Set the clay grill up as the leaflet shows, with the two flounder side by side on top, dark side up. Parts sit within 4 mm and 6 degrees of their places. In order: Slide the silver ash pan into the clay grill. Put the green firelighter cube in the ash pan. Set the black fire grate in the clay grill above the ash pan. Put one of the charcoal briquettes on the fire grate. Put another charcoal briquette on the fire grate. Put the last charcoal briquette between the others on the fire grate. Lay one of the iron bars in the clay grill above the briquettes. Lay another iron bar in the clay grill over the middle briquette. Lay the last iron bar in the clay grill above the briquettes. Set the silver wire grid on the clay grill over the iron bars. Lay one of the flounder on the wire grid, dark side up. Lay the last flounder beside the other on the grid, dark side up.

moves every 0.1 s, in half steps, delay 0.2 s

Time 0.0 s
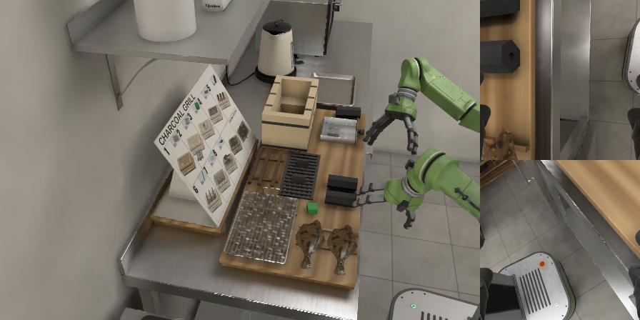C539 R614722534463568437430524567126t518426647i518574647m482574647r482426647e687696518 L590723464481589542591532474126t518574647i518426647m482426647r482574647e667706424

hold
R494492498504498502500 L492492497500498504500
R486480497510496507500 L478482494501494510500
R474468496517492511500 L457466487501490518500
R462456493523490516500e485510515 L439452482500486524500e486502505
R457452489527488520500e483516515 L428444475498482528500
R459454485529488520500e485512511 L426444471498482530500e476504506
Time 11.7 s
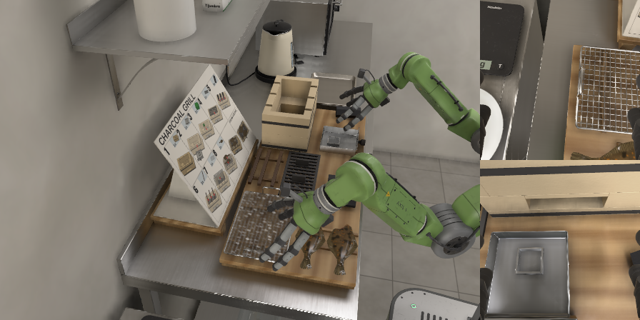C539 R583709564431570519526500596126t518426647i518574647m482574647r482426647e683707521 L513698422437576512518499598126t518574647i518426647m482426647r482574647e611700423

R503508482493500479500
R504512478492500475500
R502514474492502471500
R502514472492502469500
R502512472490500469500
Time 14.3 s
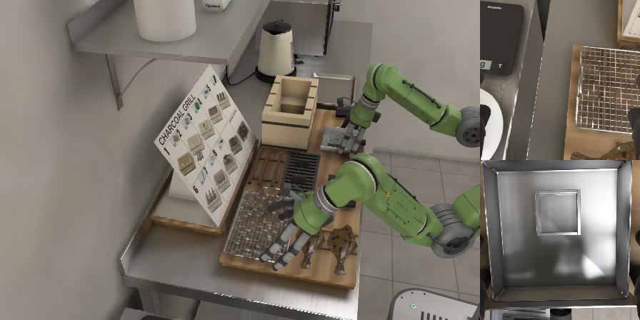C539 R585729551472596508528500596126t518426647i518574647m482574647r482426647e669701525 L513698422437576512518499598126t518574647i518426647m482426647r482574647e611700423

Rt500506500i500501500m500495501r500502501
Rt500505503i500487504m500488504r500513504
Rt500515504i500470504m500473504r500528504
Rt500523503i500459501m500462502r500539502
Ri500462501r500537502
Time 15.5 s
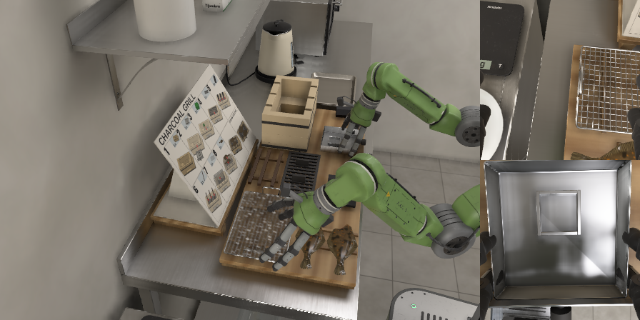C539 R585728551472596508528500596110t518437648i518563648m482563648r482437647e669700525 L513698422437576512518499598126t518574647i518426647m482426647r482574647e611700423

R494482562500494500500
R492488564500492500500e468496530 Le500498500
R494492552
R495494536500496502500
R499496516
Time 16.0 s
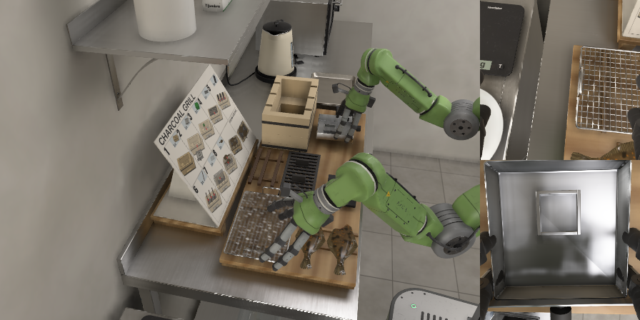C539 R583723565472596506522500598110t518437648i518563648m482563648r482437647e663698530 L513698422437576512518499598126t518574647i518426647m482426647r482574647e611700423

hold
R504498498502500500500
hold
hold
R498496502
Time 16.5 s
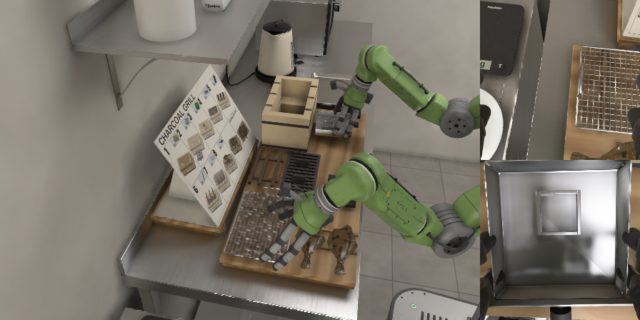C539 R582723568471596506521500598110t518437648i518563648m482563648r482437647e661698533 L513698422437576512518499598126t518574647i518426647m482426647r482574647e611700423

R492496503
R490496503
R492498503
R496498506
R500498506
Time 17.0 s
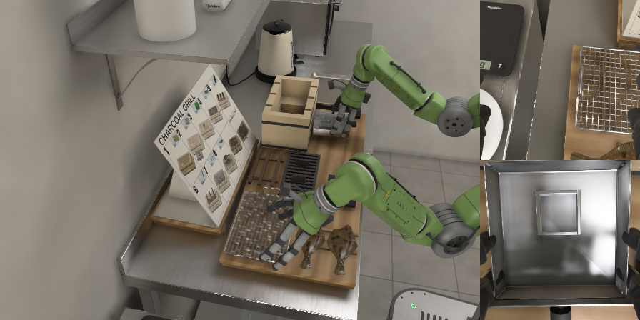C539 R580723569471596506521500598110t518437648i518563648m482563648r482437647e660697533 L513698422437576512518499598126t518574647i518426647m482426647r482574647e611700423

R496498504500502500500
R492498501500504500500
R488496499500506500500 L502498500
R486498497500508502500
R492498497
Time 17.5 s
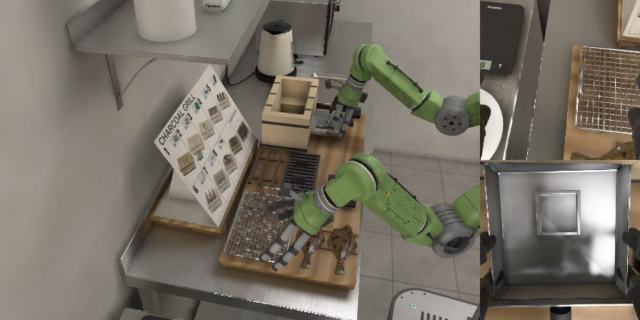C539 R578723570472596506522500597110t518437648i518562648m482562648r482437647e658696534 L513698422437576512518499598126t518574647i518426647m482426647r482574647e611700423

hold
hold
hold
R494498502
R486498503
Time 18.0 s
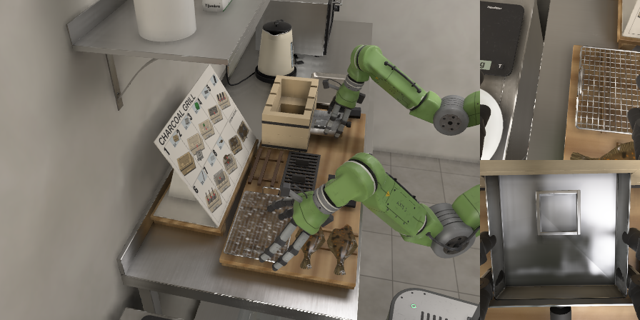C539 R576723569471596507525500597110t518437648i518562648m482562648r482437647e657696534 L513698422437576512518499598126t518574647i518426647m482426647r482574647e611700423

R482498505500502500500
R480498505
R477498506
R477498506t500524502i500461500m500466501r500535501
R481498507
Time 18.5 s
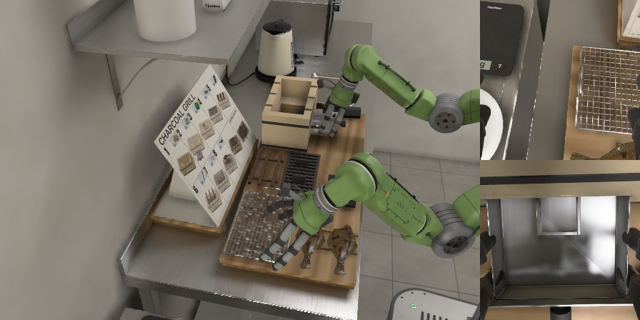C539 R571723570472596507526500597110t518437648i518562648m482562648r482437647e653695535 L513698422437576512518499598126t518574647i518426647m482426647r482574647e611700423

R486498505
R490498503
Rt500518502i500470502m500475502r500526502
R500498500t500506502i500490502m500491502r500509502
Rt500499500i500501500m500501500r500499500
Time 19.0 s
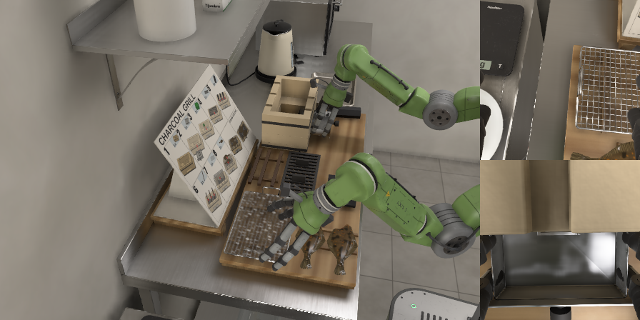C539 R566723572472596507526500597110t518437648i518562648m482562648r482437647e649693537 L513698422437576512518499598126t518574647i518426647m482426647r482574647e611700423

Rt500499500i500501500m500501500r500499500
R502498500t500499500i500502500m500502500r500499500
Rt500498500i500502500m500502500r500498500
Rt500494499i500506500m500505500r500494500
Rt500493499i500507500m500507500r500493500
hold
Ri500503500m500503500
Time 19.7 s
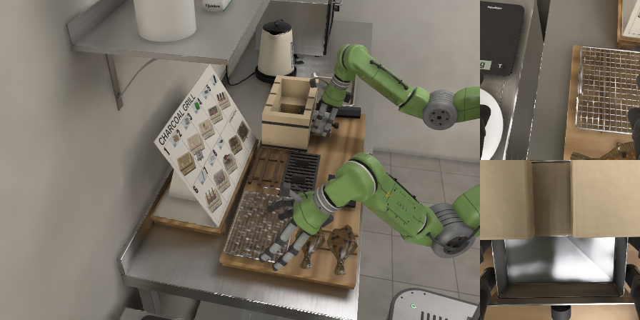C539 R566723572471596507526500597120t518432647i518568648m482567647r482432647e648693537 L513698422437576512518499598126t518574647i518426647m482426647r482574647e611700423

Rt500499500i500501499m500501499
hold
hold
R502484500m500501500
R504470500r500499499
R514458497
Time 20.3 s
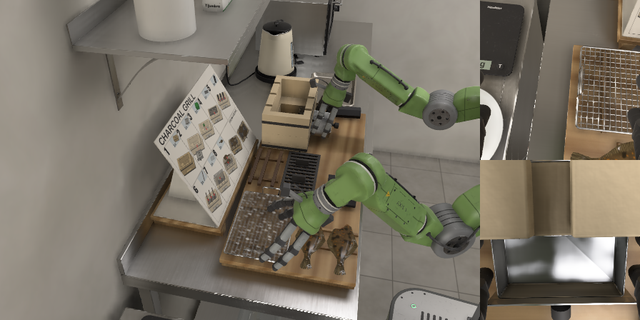C539 R566723572471596507526500597126t518426647i518573647m482573647r482427647e649693537 L513698422437576512518499598126t518574647i518426647m482426647r482574647e611700423

R526458494502500502500t500503500i500497500m500497500r500502500
R545472487502500504500t500509500i500491500m500491500r500508500
R561490482502500506500t500512500i500488500m500488500r500512500e547526481 Le498498500
R565502483502500506500t500510500i500489500m500489500r500511500
R559512486502500506500t500507500i500496500m500496500r500504500
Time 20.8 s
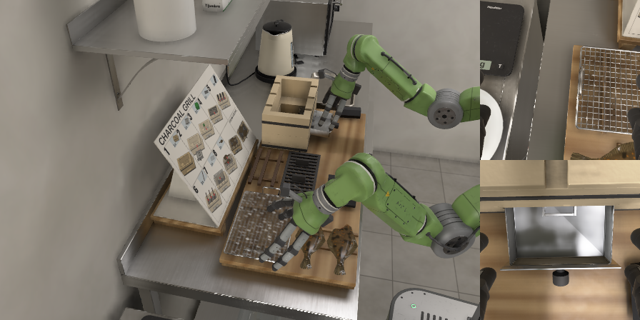C539 R571714570470595508526500597124t518430647i518569647m482570647r482430647e652691536 L513698422437576512518499598126t518574647i518426647m482426647r482574647e611700423

R537528491i500497500m500496500r500504500
R512542497t500500501i500491501m500491501r500509501
R494540504t500496500i500498500m500499500r500501500
R481530507t500501499m500501499r500500499
R471514508t500509500i500489500m500489500r500512500
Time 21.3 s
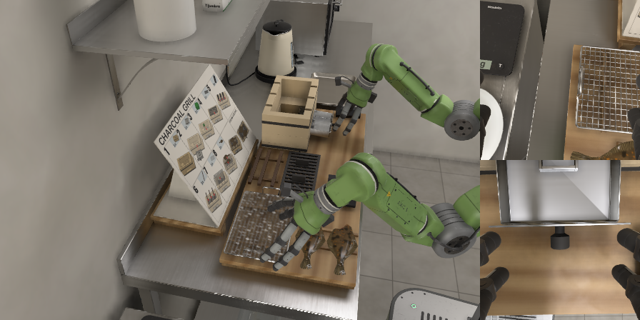C539 R582720567466593510526500597099t518440647i518556647m482556647r482444647e664699531 L513698422437576512518499598126t518574647i518426647m482426647r482574647e611699423

R465504510500500502500t500518501i500475500m500474500r500526500
R463498511t500518501i500476500m500475500r500524500
R463498509t500507500i500492500m500492500r500508500
R463498509t500497500i500506501m500506501r500494501
R469498510t500492500i500512501m500513501r500487501
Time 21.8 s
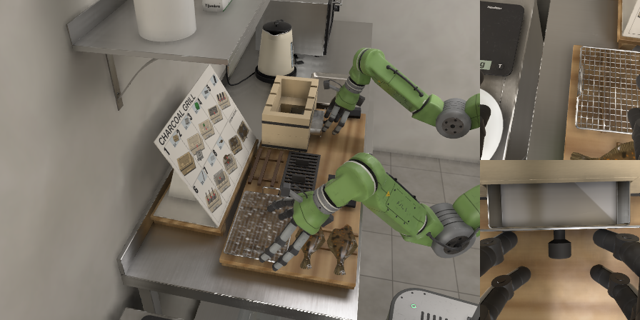C539 R573723570465593509526500597061t518458648i518535647m482534647r482466647e658698533 L513698422437576512518499598126t518574647i518426647m482426647r482574647e611699423

R477498506t500492499i500512500m500512500r500488500
R486498505t500494499i500510499m500510499r500490499
R494498504t500495499i500508499m500507499r500493499
Rm500506500r500494500
Rt500497500i500505500m500504500r500496500
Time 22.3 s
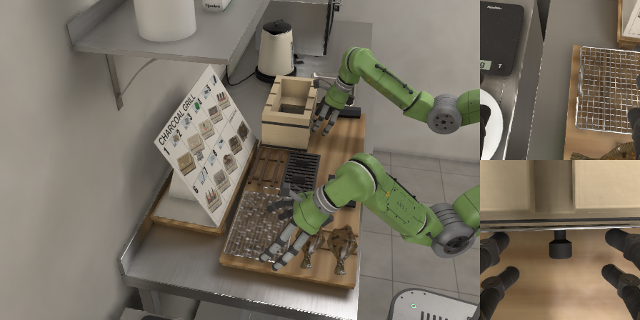C539 R566723572465593509526500597085t518448647i518549648m482549648r482451648e652696535 L513698422437576512518499598126t518574647i518426647m482426647r482574647e611699423

Rm500503500r500497500
R504498498m500502499
R514490495t500498500i500503499m500503499r500497499
R525480490500498500500t500506500i500500499m500500499r500500499
R530474474504492500500t500512499i500494499m500494499r500506499
R527474456508484499500t500513500i500489500m500489500r500511500
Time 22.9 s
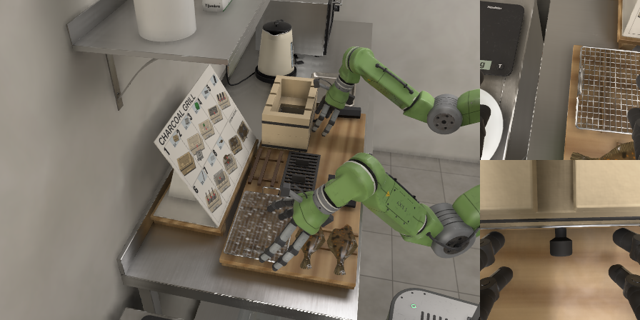C539 R567723571465593509526500597094t518444647i518554647m482555647r482445647e653696535 L513698422437576512518499598126t518574647i518426647m482426647r482574647e611699423

R512478439512476499500t500508500i500488500m500488500r500512500
R499482428514470501500t500504500i500488500m500487500r500512500
R493486423516466503500t500502500i500488500m500488500r500512500
R491486421516466503500t500503500i500488500m500488500r500512500
R493486421514466505500t500507500i500490500m500490500r500511500
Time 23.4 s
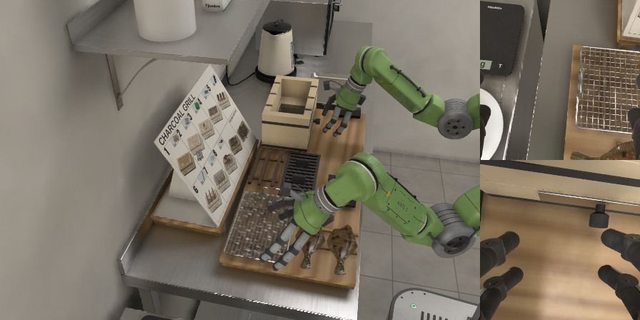C539 R571717558463592511509491599068t518458647i518542647m482542647r482458647e658697529 L513698422437576512518499598126t518574647i518426647m482426647r482574647e611699423

R495486423514466507500t500512500i500495500m500495500r500505500
R495486423514466507500t500502499i500497499m500497499r500503499
R493486423514466507500t500509498i500485496m500485496r500515496
R491488423511464509500t500504500i500498500m500498500r500501500
R491490423509464509500t500508499i500492498m500492498r500508498
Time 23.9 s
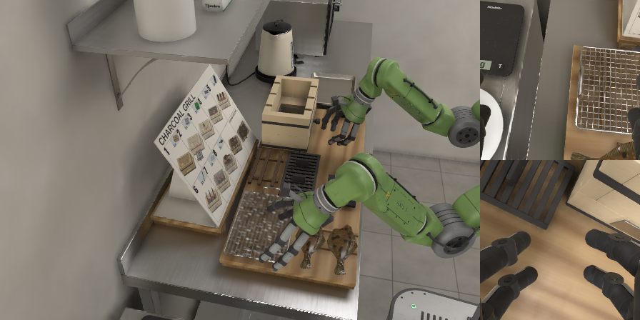C539 R569713537455588512479476595046t518468647i518530646m482530646r482471647e661699522 L513698422437576512518499598126t518574647i518426647m482426647r482574647e611699423

R489490423505464508500t500501501i500506502m500506502r500494502
R487492425504464506500
R485496429502462504500t500498501
R483498431500462502500
R481498432498462500500
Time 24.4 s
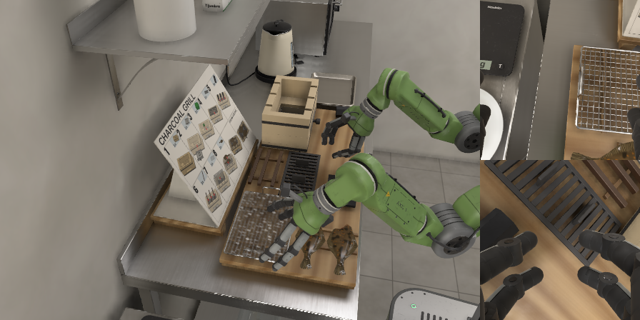C539 R565710515446584502451466580037t518473646i518526646m482526646r482474646e663701518 L513698422437576512518499598126t518574647i518426647m482426647r482574647e611699423

R481500434496462496500
R478502440496462494500
R476504442497464492500
R474506446495464490500
R474508448495464488500
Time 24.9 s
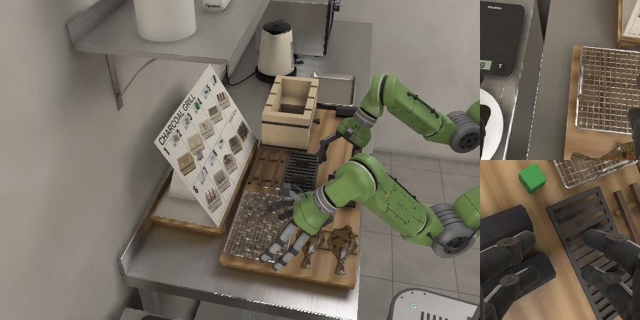C539 R559711496451585483425468558040t518472647i518528647m482528647r482472647e655698516 L513698422437576512518499598126t518574647i518426647m482426647r482574647e611699423

R473510452497466484500
R473512454499468482500
R471512458499468482500
R471514460499470480500
R472512464499472480500
